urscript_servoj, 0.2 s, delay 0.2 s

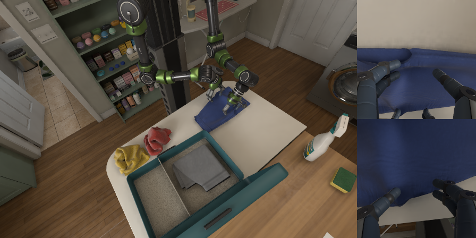R joints -40 -12 112 26 -69 131, 336 43 40, 8 -1 -100, -9 -100 0, 60, tips 0 -39 146, 12 38 146, -12 38 146. L joints -16 9 90 40 -93 107, 479 30 40, -8 1 -100, -9 -100 0, 60, tips 0 39 145, 12 -38 146, -12 -38 146. Torso joints 732. Base. Camera 872 -537 895, -53 27 -81, 60 79 -13
servoj([-0.7052, -0.2100, 1.9583, 0.4465, -1.2053, 2.2904]) # right
rq_move(134) # right
set_thumb([0.000, -0.039, 0.146]) # right
set_index([0.012, 0.038, 0.146]) # right
set_middle([-0.012, 0.038, 0.146]) # right
servoj([-0.2794, 0.1543, 1.5645, 0.7016, -1.6234, 1.8650]) # left
rq_move(134) # left
set_thumb([0.000, 0.039, 0.145]) # left
set_index([0.012, -0.038, 0.146]) # left
set_middle([-0.012, -0.038, 0.146]) # left
set_torso([0.732])
set_base([0.000, 0.000, 0.0000])

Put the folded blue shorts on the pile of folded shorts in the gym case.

servoj([-0.7050, -0.2099, 1.9531, 0.4469, -1.1997, 2.2880]) # right
rq_move(133) # right
servoj([-0.2785, 0.1534, 1.5588, 0.7017, -1.6194, 1.8605]) # left
rq_move(133) # left
